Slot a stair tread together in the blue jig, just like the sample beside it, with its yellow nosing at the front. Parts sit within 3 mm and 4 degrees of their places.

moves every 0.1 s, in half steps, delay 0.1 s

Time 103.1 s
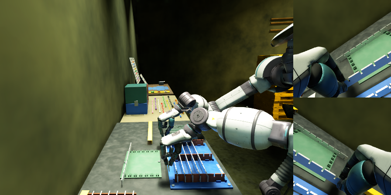C512 R528618528487599502401487503000t522550652i525567655m509556579e627608613 L526616446486599499599514497000t522449653i525432655m509444579e642561365

R606502496e536520532 L606502496e563482457
R607502498e536520528 L606500498e565482459
R607502498e537522524 L607500498e564482461
R606500498e534520519 L607500498e566480465
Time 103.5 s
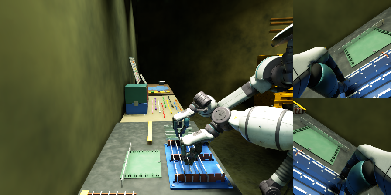C512 R550618527487599501401487503000t522550652i525567655m509556579e635613619 L549617445486599499599513497000t522449653i525432655m509444579e656557356

R604502497e534520517 L604502497e564480467
R596506496e532518515 L593506498e559480472
R581510496e529518510 L579510498
R551518498e521514507 L551520498
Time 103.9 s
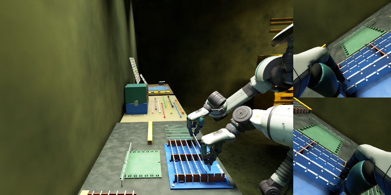C512 R571619527487599502401487503000t522550652i525567655m509556579e643617623 L569617445487599499599513497000t522449653i525432655m509444579e669553350

R520522499 L520524499
R502518500 L502516500
R498508500 L498506500502502498500
R500500500500498498500 L500500500
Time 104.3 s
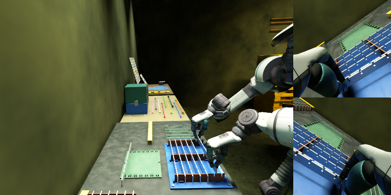C512 R573623527488599502401488503000t522550652i525567655m509556579e645618623 L571621445488599500599512496000t522449653i525432655m509444579e671554349

hold
hold
hold
R498502500499500504500 L498502500499500504500
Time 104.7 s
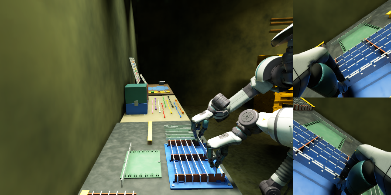C512 R573622527489599502401489503000t522550652i525567655m509556579e645618623 L572621445488599500599512496000t522449653i525432655m509444579e671553349

R496504499499498506500 L496506499499500506500
R498508500 L500508500
R498508500 L500508500
R500510500 L500510500
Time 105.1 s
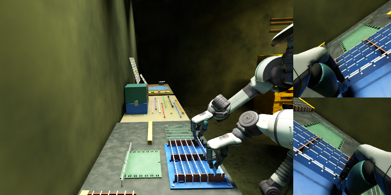C512 R572624526486599502401486502000t522550652i525567655m509556579e646619624 L571623445485599500599515497000t522449653i525432655m509444579e671554349

R500512500 L500512500
R500512500 L500512500
R502510500 L500510500
R502510500 L502508500
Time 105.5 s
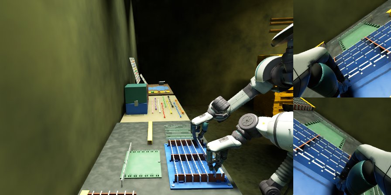C512 R572627526486599502401486502000t522550652i525567655m509556579e647620624 L571625445485599500599515497000t522449653i525432655m509444579e671555350

R500510500 L502510500
R500510500t505534484i507465481 L500510500
R500510500 L500510500
R500510500 L500512500
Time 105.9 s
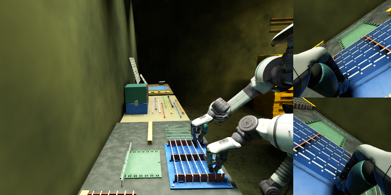C512 R573629526486599502401486502000t522550652i525567654m509556579e649620625 L571628445485599500599515497000t522449653i525432655m509444579e671556350

R500510500 L500512500
R500510500 L502510500
R500510500 L502508500
hold
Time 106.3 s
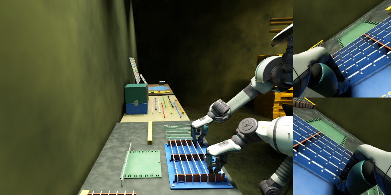C512 R572631526486599502401486502000t522550652i525567654m509556579e650621625 L571630445485599500599515497000t522449653i525432655m509444579e670557350

L500502500
R500502500500500500500
hold
Rt503524490i505475488 Lt503476490i505527488
R500500500500500500500t501507498i501492498 Lt501493497i501508497
R500498500t500499500i500501500 L500498500500500500500t500501500i500499500
R500498500 L500496500
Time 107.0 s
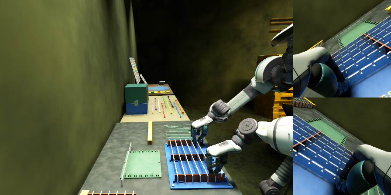C512 R572631526486599502401486503000t522549653i525568655m509556579e650621625 L571630445485599500599515497000t522450653i524431655m509444579e670557350

R500496500t500499499i500500499e493494503 L500496500t500501500
R500494500i500500499 L500494500i500500499
R500492500t500497500i499502500 L500490500t500503499i500498499
R500482500i500503500 L500482500t500504499i499496499
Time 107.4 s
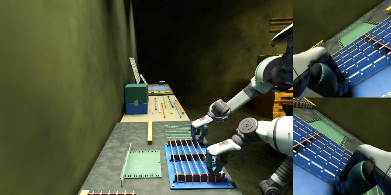C512 R572630526486599502401486502000t521546652i524570654m509556579e649620625 L571629445485599500599515497000t521452653i524429655m509444579e671557350

R496468501 L496468501
R478450501t500498500m500500502 L478450501t500503501m500500502
R453442501m500501505 L453442501i500500501m500499505e475484504
R423462503t500499500i499501500m500500506e452470483 L421462502m500501508
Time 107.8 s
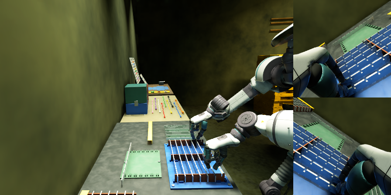C512 R568620526486599501401486502000t521544653i524572655m509556581e643617623 L566619445485599500599515496002t521457653i524426655m509444581e668555350

R400488503m500496507e456472483 L398488503m500501505
R388500503500500498500t500499501m500498508e459476480 L390502504500500498500m499501507
R388500503e459478476 L388500503m499501506
R392498504m500502504e461476476 L390498504m500500503
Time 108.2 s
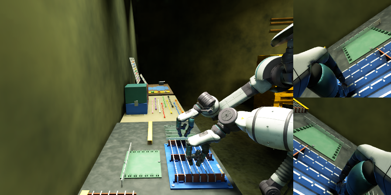C512 R545619527488599502401488502000t521543653i524573655m509554590e633611618 L543618445486599500599514496000t521457653i524426655m508446590e654558357

R392498504m500501502e461478474 L392498504t500501500m500500503
R390498504m500500502e460476470 L392498504
R390502504e460474468 L390500504500500500500
R390500504498500502500e461470464 L389500501
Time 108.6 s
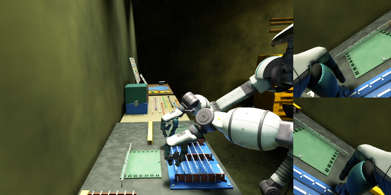C512 R522619528488599502401488502001t521542653i524573655m509554593e624606611 L520617446487599500599513496001t521458653i524426655m508446593e639561367

R390500504e460470460 L389500501
R390500504500500502500e458468457 L393502502
R391502502e456464453 L393502502
R391500502e457460449 L391500502
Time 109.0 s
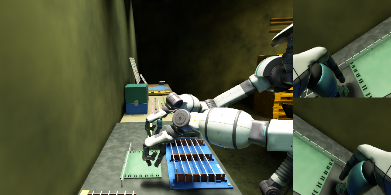C512 R498619529489599502401489502001t521542653i524573655m509554593e614598601 L496617447488599500599512496001t521458653i524426655m508446593e624562380

R390502504e458456445 L390500504
R390504504500500502500e456452441 L390504504500500502500
R396510503e459452437 L396510503
R423538503e476472446 L423538503498498502500
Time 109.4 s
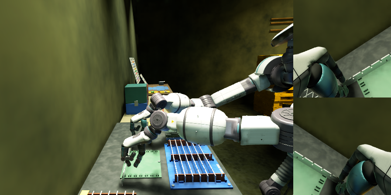C512 R475620529490600502400490502001t521542653i524573655m509554593e604587587 L473618447488599501599512496001t521458653i524426655m508446593e610561398

R451558503499502504500 L451560501
R478560501 L478560499
R494544499 L494546497
R502534500 L500532498
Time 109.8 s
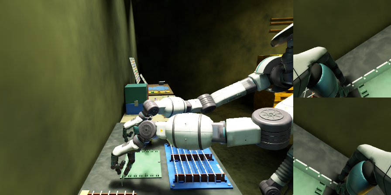C512 R468630530490599502401490503001t521543653i524573655m509554593e603586581 L466629447488599500599512497001t521458653i524426655m508446593e606566407

R502528500 L502526500
R500518500 L502518500
hold
hold
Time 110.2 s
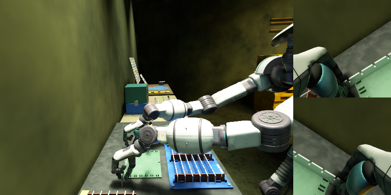C512 R468634530489599502401489503001t521543653i524573655m509554593e604588580 L466633447488599500599512497001t521458653i524426655m508446593e606568408

hold
hold
Rt500501500i500501501 Li500502500
R502500502t500505500i500498501 Lt500496500i500505500
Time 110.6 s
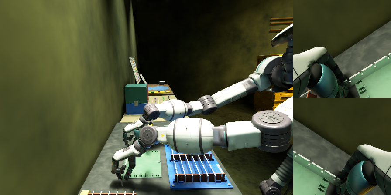C512 R468634530489599502401489503001t521543654i524573655m509554593e604588580 L466633447487599499599513497001t521458653i524427655m508446593e606568407

Rt500506500i500496500 Li501506500
Rt500506500i501493500 Lt500495500i501507500
R500500500i501493500 Lt500496500
Rt500502499i500497499 Lt501500500i500503499
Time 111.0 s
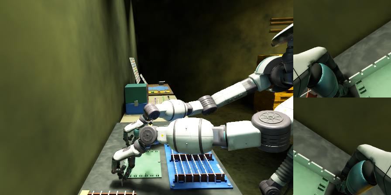C512 R468634530489599502401489503000t521547654i524569656m509554593e604588581 L466633447487599499599513497000t521454653i525432656m508446593e606568407

Rt502515495i503486494m500500498 Lt502487495i503515494m500500498
Rt503529488i505474487m500499496 Lt503473489i505528487m500501496
R500500500t505539481i507466480 L500498500t505463482i508537480
R500488500m500500496 L500488502t504465483m500500496
